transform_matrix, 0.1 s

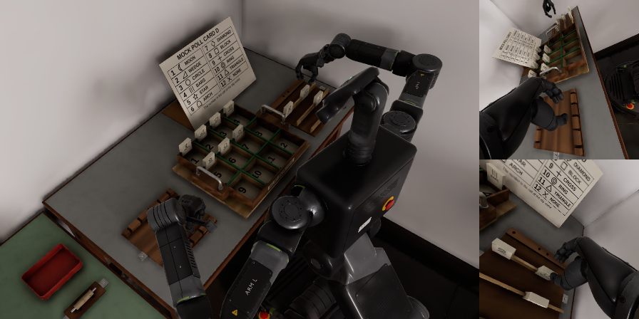R 526 -424 117, 0 0 -100, 98 20 1, 28, tips 15 25 124, 24 68 125, 6 68 126, -10 40 66, -22 39 60. L 255 346 165, 1 0 -100, -54 84 0, 30, tips 15 -25 124, 24 -70 125, 7 -69 125, -10 -41 66, -22 -39 60. Base. Camera -261 634 1150, 48 -42 -77, -66 -75 1
right matrix: -0.200 0.980 0.005 0.526 0.980 0.200 0.004 -0.424 0.003 0.005 -1.000 0.117; gripper: 0.028; thumb: 0.015 0.025 0.124; index: 0.024 0.068 0.125; middle: 0.006 0.068 0.126; ring: -0.010 0.040 0.066; little: -0.022 0.039 0.060
left matrix: -0.841 -0.541 0.005 0.255 -0.541 0.841 0.000 0.346 -0.004 -0.003 -1.000 0.165; gripper: 0.030; thumb: 0.015 -0.025 0.124; index: 0.024 -0.070 0.125; middle: 0.007 -0.069 0.125; ring: -0.010 -0.041 0.066; little: -0.022 -0.039 0.060
base: 0.000 0.000 0.000

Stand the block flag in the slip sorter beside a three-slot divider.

right matrix: -0.200 0.980 0.006 0.526 0.980 0.200 0.000 -0.436 -0.001 0.006 -1.000 0.091; index: 0.024 0.067 0.125; little: -0.021 0.039 0.060
left matrix: -0.841 -0.541 0.005 0.255 -0.541 0.841 0.000 0.347 -0.005 -0.003 -1.000 0.165; thumb: 0.015 -0.024 0.124; middle: 0.006 -0.069 0.125; ring: -0.010 -0.040 0.065; little: -0.021 -0.039 0.060
